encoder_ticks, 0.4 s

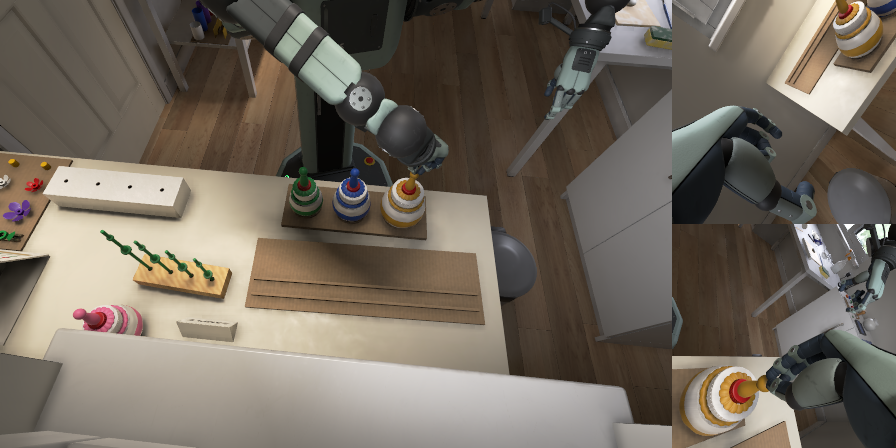R joints 130 8 41 84 -4 -55 -85, 465 38 939, 0 0 -100, -39 92 0, 0, tips 13 37 103, 19 44 104, 5 44 104, -9 34 55. L joints 145 89 71 121 83 -17 -82, 391 352 961, 0 0 -100, -86 50 0, 38, tips 13 -5 95, 13 -74 96, 5 -37 62, -8 -34 55. Torso joints 618. Base. Camera 817 -226 1478, -45 14 -88, 25 97 2
3531,2137,2519,3006,2002,1418,1085,0,13,37,103,19,44,104,5,44,104,-9,34,55,3697,3056,2858,3422,2989,1858,1121,38,13,-5,95,13,-74,96,5,-37,62,-8,-34,55,618,0,0,2048

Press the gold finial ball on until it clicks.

3516,2132,2510,3008,1997,1435,1075,3,12,31,105,19,47,105,5,46,106,-9,34,56,3695,3053,2855,3418,2986,1859,1119,38,13,-5,95,13,-74,97,5,-37,62,-8,-34,55,618,0,0,2048
